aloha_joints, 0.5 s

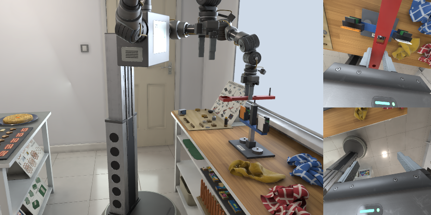R joints -28 138 27 110 -64 34 113, 460 -421 557, 0 0 -100, 48 -88 0, 110. L joints 93 -4 -117 55 -69 18 0, 619 53 309, 0 0 -100, 48 -88 0, 32. Torso joints 930. Base. Camera 630 -1441 629, -31 92 -26, 95 32 0
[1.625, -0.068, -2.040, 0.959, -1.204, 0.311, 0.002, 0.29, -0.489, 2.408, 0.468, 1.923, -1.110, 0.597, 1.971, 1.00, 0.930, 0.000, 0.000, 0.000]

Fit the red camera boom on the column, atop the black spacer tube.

[1.572, -0.081, -2.061, 0.918, -1.169, 0.291, -0.011, 0.00, -0.487, 2.407, 0.469, 1.927, -1.110, 0.596, 1.974, 1.00, 0.930, 0.000, 0.000, 0.001]
